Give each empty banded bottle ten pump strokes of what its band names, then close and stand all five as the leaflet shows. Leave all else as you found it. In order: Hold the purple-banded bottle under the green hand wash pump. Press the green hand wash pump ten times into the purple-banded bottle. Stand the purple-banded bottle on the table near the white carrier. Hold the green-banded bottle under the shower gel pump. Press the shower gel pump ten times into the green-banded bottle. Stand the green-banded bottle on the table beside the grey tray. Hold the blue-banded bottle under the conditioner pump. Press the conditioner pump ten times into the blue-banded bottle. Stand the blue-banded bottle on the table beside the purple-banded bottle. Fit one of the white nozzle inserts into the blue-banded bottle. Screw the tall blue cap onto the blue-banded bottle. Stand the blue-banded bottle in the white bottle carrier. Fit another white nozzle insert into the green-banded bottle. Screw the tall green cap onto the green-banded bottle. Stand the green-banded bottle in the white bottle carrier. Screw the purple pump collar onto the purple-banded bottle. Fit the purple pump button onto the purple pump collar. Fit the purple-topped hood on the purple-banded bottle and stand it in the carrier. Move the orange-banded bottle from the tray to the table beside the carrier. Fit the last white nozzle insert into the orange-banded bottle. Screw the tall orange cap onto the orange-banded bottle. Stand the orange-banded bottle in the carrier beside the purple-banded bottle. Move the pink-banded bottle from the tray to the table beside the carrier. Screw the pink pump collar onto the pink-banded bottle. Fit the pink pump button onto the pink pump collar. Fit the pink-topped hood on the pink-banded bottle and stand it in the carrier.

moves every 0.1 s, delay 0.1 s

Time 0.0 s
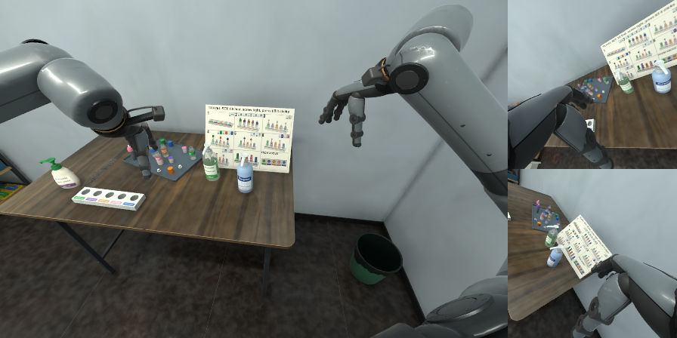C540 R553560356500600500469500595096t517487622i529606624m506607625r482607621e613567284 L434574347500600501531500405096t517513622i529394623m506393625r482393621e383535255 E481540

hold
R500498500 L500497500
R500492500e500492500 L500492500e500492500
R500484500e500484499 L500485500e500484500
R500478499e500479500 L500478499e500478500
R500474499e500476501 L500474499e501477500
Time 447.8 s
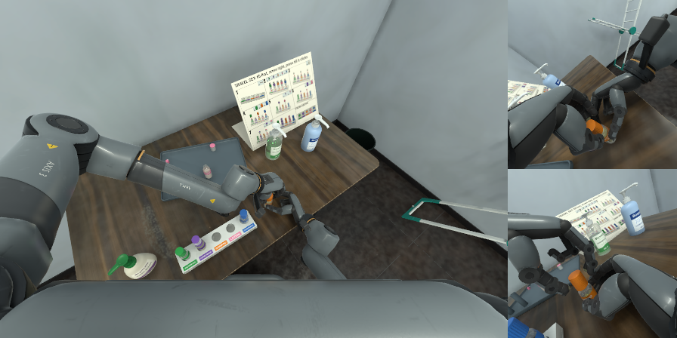C557 R515672322412541524526500596021t516527624i525566625m506564625r486543556e572616212 L515658323500600502417501445036t517480623i526428624m506428624r487460567e416566304 E500557

hold
hold
hold
Rt506544480i498476491m500479490 L498499501t500498500i500502500m500503500
Rt507549474i498473489m500476488 L497497501t500496500i500501500m500502500
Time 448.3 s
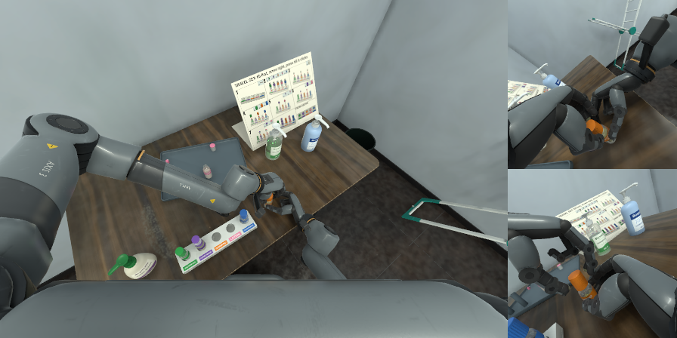C557 R515672322412541524526500596021t516527624i525566625m506564625r486543556e572616212 L515658323500600502417501445036t517480623i526428624m506428624r487460567e416566304 E500557

Rt508550473i498472488m500475487 L498498501t502480496i499508499m500509497r500500498
Rt508550472 Lt500497500i500503500m500504500r500500501
Ri498471488 Lt500500501i500503501m500503501r500500501
Lt499508502i500502501m500497502
Li500504501
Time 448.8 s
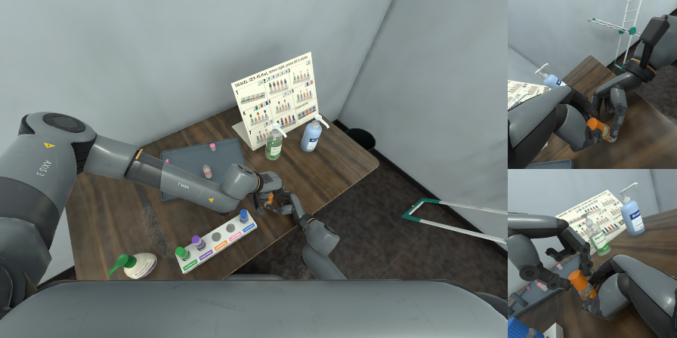C557 R515672322412541524526500596021t516528624i525565625m506564625r486543556e572616212 L514657323500600502417501445023t517472623i525432624m506434624r487460567e415565304 E500557

Lt500503500i499505500m500497500
Li499506500
Li499507500
Lt500493499i500504499m500503499
Lt502474493i499512495m500512496r500500498
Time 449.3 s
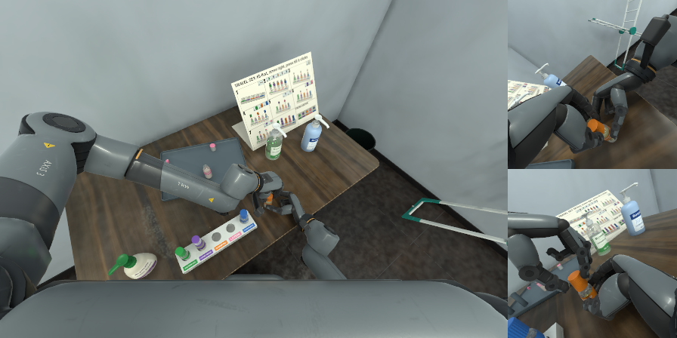C557 R515672322412541524526500596021t516527624i525565625m506564624r486543556e572616212 L514657323500600502417501445025t517477623i525439625m506430625r487460567e415565304 E500557

Lt505459482i498520490m500520491r500500497
Lt504465485m500515494r500500497
Lt504470487i498521491r500500497
L500499501500501501500r500500497
L499499501500508501500t505470487r500500497
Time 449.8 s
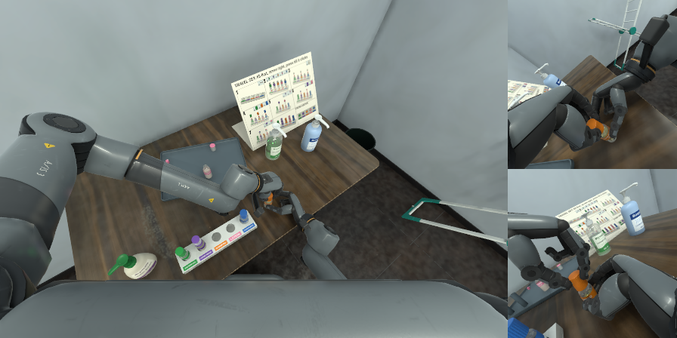C557 R515672322412541524527500596021t516527624i525565625m506564624r486543556e572616212 L514657323500600502417501445014t516469622i525440625m506437623r487460563e415565304 E500557

L499499500500517500500r500500497
L499500501500525500500t506465484i498523490m500515493r500500497
L499500501500530500500t506461481i498525489m500517492
L499500501500533500500t507458477i498527487m500519491r500499498
L500499502499533500500
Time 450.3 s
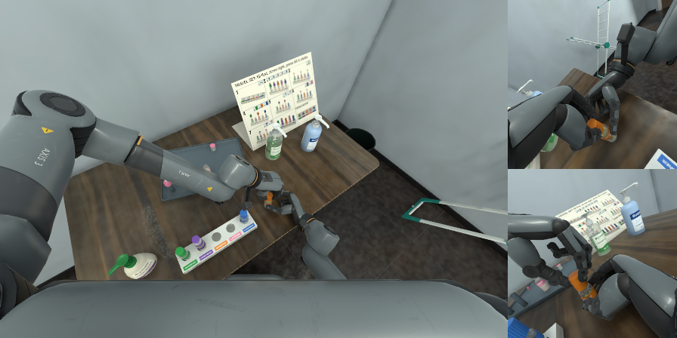C557 R515672322412541524527500596021t516528624i525565625m506564625r486543556e572616212 L514657323500600502403500477014t516469623i525440625m506437623r487460559e420556308 E500557

L499499502499527500500m500519490r500499499
L499499502500520500500r500499499
L499499501500512500500
hold
hold
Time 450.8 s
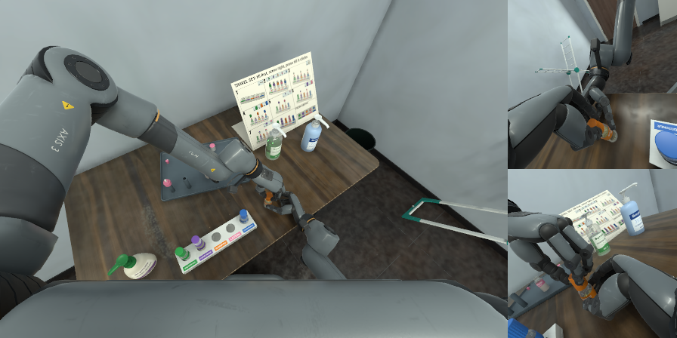C557 R515672322412541525527500596021t516528624i525565625m506564624r486543556e572616212 L513657323501600502402501521013t518468622i525440625m506438623r487458557e433544312 E500557

hold
hold
hold
L500499501500507500500e506499501
L500499501500514500500
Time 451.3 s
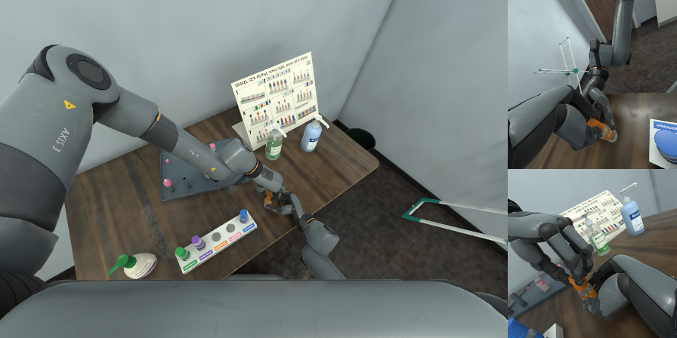C557 R515672322412541525527500596021t516528624i525565625m506564624r486543556e572616212 L513657323501600501402501521013t519468622i525440625m506438623r487458557e433544313 E500557

L500499501500520501500
L500499501500524501500
L500499501500522500500t502459477r500499499
L499499500500517500500
L499499500500510500500
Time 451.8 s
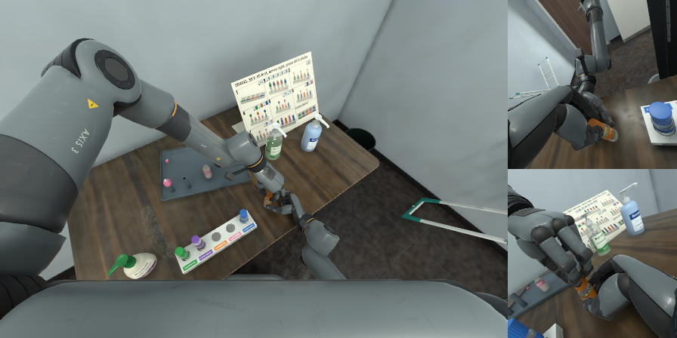C557 R515672322412541525527500596020t516528624i525565625m506563624r486543556e572616211 L513657323501600501415501553012t521468622i525440625m506439623r486457557e443543313 E500557

hold
hold
Lt500460478
L500499500501502500500
L500499500501508500500
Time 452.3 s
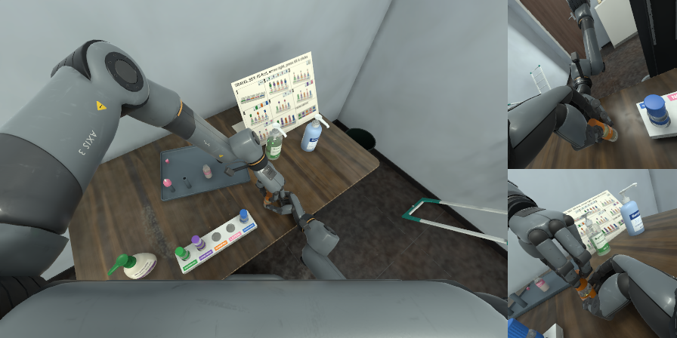C557 R515672322412541525527500596020t516528624i525565625m506563624r486543556e572616211 L513657323501600501420501560012t521468622i525440625m506438623r486457556e445543313 E500557

L500499500500513500500e507506500
L500499501500510500500t499460478
hold
hold
L500499500
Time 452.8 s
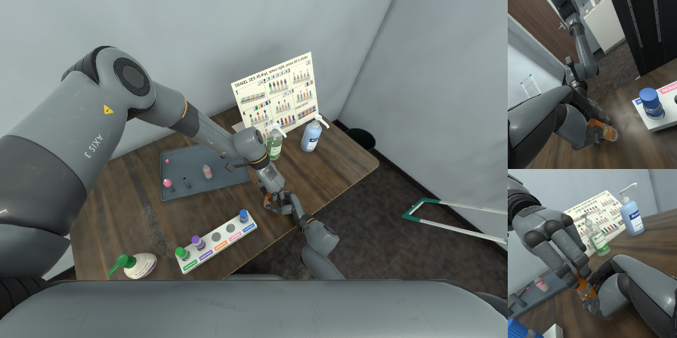C557 R515672322412541525527500596020t516528624i525565625m506563624r486543556e572616211 L513657323502600501428501570012t521468622i525440625m506438623r486457556e447545313 E500557

Lt498460478
hold
hold
hold
hold
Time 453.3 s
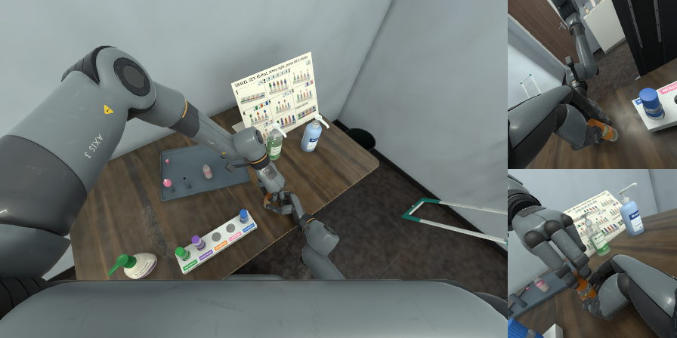C557 R516672322412541525527500596020t516528624i525565625m506563624r486543556e572616211 L513657323502600501428500569012t519468622i525440625m506438623r486457556e447545313 E500557

hold
hold
hold
Rt507547476i498474489m500477489r500500501
Rt503527490i499488495m500492495r500498504
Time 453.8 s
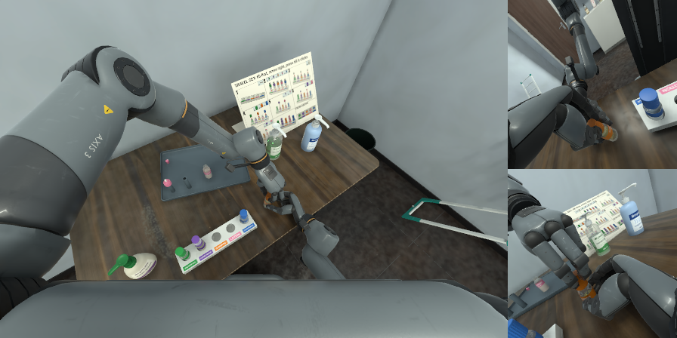C557 R516672322412541525527500596020t516528624i525565625m506563624r486543556e572616211 L513657323502600501428500569012t519468622i525441625m506437623r486457556e447545313 E500557

Rt501498499i501508499m500511500r500498507 Lt499461479m500520489
Rt500485500i502516500m500519500r500498509
Rt499481500i502516500m500520501
Ri501512499m500510500 Lt508466484i499518491
Rt500495500i500503500 Lt511477492i500503499m500523489
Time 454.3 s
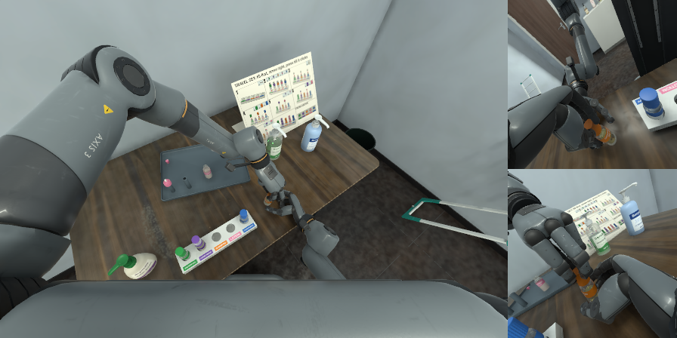C557 R515672322412541524527500596047t517516624i527580625m506580625r487540565e572616212 L513657324502600501428500570005t505465620i523455619m506431625r486457556e447545313 E500557

Ri500499500m500499500 Lt508489497i501490506m500523490
Lt506494499i501489506m500520491
Lt506487496i501492505m500523490
Ri500499500 L500496500t506481493i500495503m500525488
L500488500t507479491i500496502m500526487e493494500
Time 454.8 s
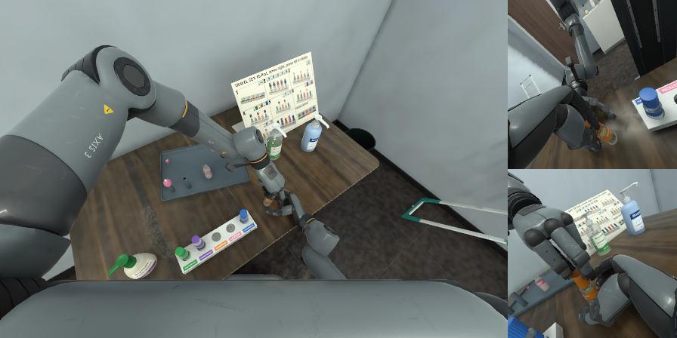C557 R515672322412541524526500596055t517511624i527583625m506582624r487540566e572616212 L513657324502600501429500570002t511464621i523461616m506430625r486457556e447545313 E500557

L499482500t508476491i500499502m500529487e488491500
L497481500
L488483502500499500500t509476491
L473488505e470493497
Re497500499 L460492505500499499500t510475490i500498501m500528486e459498495
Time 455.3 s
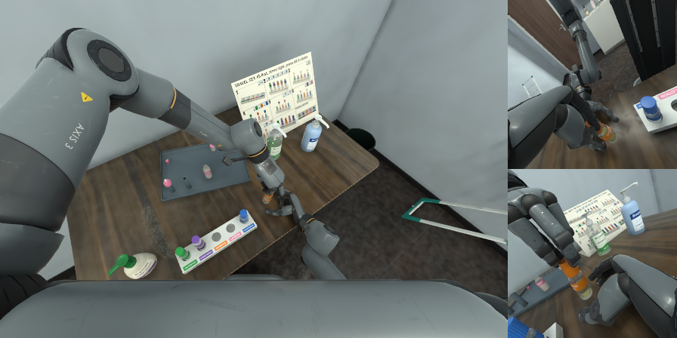C557 R515672322412541524526500596055t517511624i527582625m506582624r487540566e572616212 L511649324502600502428500570001t511464622i523463616m506431625r486457556e442539313 E500557

L452494501500499499500t511470486i500501499m500530484e454496491
L451493491500498499500t511475490i500499501m500528486e452497487
L457494476500498499500t511471487i500499501m500529485e453495483
L463494463t512467484i500501499m500531483e452493478
L464495451500499499500t513463480i500503498m500533481e449496471
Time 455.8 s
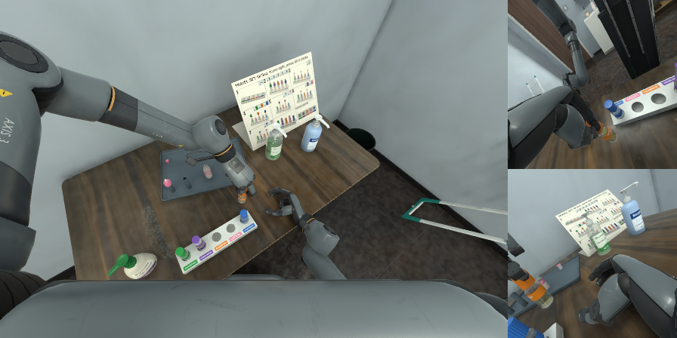C557 R516672322412541524526500596055t517511624i527582625m506582624r487540566e572616211 L487645321504600503426501567001t512464622i523463616m506431625r486457556e417537307 E500557

L466495448500498499500e451500466
L469495451t513462479i500505497m500535480e457500465
L476498461500499500500t514462479e467504469
L485502475i500506497m500536479e480508479
L493508487499500500500t514464481i500504498m500535480e490510490
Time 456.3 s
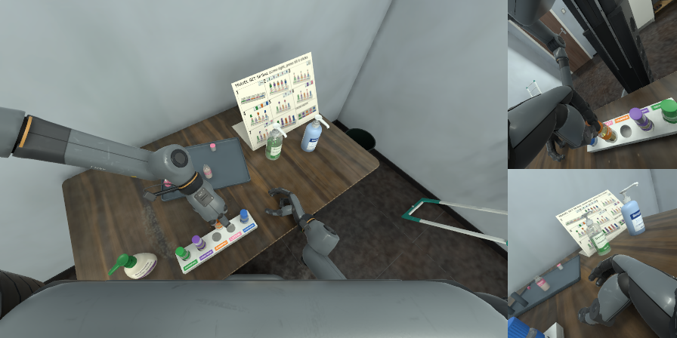C557 R516672322412541524526500596055t517511624i527582625m506582624r487540566e572616212 L470643296506600505424501565000t512463622i523463616m506431625r486457556e392536290 E500557

L498513496t513468485i500502499m500533482e499511500
L499514500499500500500t513474489i500499501m500530485e501510503
Le501505502
Lt514473489
Lt509469485m500526488
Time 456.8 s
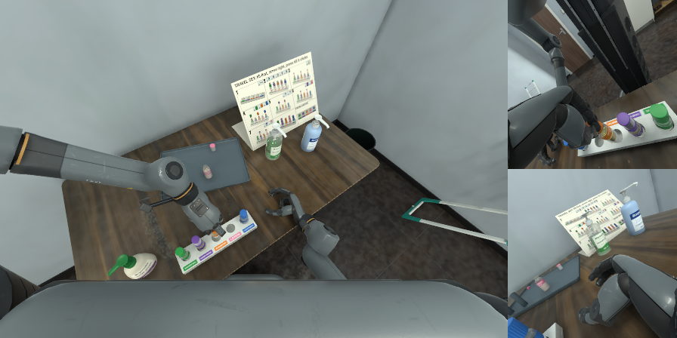C557 R515672322412541524526500596055t517511624i527582625m506582624r487540566e571616211 L467648292506600504424502565000t512464622i523464617m506432626r486457556e389541288 E500557

hold
Lt510470486m500527487
hold
hold
hold
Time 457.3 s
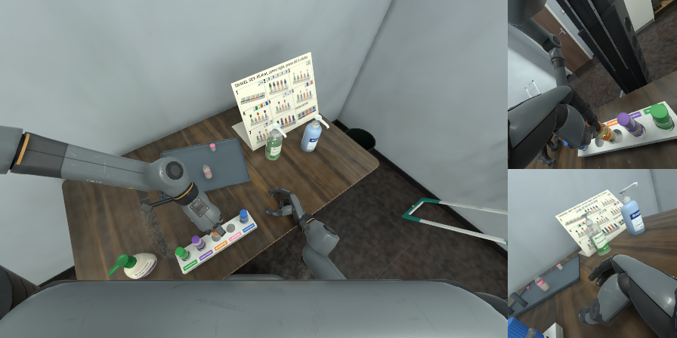C557 R515672322412541524526500596055t517511624i527582625m506582624r487540566e571616212 L467648293506600504424502565000t512464622i523463617m506431626r486457556e389541288 E500557

L501504500498500502500
L501508500496500503500
L500510500496500503500
L500510500
L500510500
